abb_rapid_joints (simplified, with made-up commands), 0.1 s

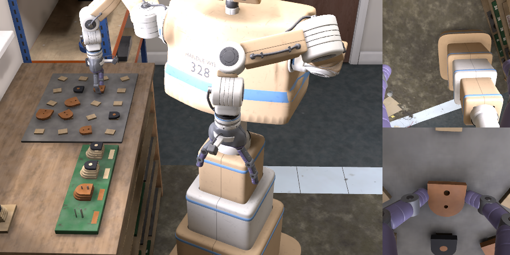R joints 85 138 -129 88 -47 6 17, -120 -635 829, 0 0 -100, 91 41 0, 39, tips 0 -28 146, 0 28 147. L joints 131 11 -119 88 -72 40 -107, 412 161 1123, 0 0 -100, 0 -100 0, 126, tips 0 75 146, 0 -74 147. Torso joints 551. Base. Camera 1316 557 2022, -69 -38 -61, -46 89 -3
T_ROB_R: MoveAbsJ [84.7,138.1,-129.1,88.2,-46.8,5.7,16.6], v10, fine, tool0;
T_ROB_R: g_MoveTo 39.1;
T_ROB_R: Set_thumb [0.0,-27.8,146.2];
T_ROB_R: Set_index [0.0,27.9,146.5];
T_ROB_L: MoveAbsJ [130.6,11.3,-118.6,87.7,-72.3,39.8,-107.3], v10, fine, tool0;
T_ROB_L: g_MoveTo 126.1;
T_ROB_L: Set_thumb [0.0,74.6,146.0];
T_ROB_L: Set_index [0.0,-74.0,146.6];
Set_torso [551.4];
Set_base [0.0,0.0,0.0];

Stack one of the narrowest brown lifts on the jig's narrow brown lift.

T_ROB_R: MoveAbsJ [80.5,139.5,-124.2,92.4,-48.7,6.2,18.7], v200, fine, tool0;
T_ROB_R: g_MoveTo 23.4;
T_ROB_R: Set_thumb [0.0,-21.0,144.3];
T_ROB_R: Set_index [0.0,19.3,144.7];
Set_base [0.2,0.0,0.0];
